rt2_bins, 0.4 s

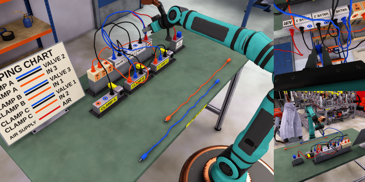R 733 -31 288, 81 12 -57, -13 99 1, 17. Base. Camera -70 816 908, 53 -51 -67, -70 -72 0

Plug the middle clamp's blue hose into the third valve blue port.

0 174 118 79 131 104 133 255 128 128 128
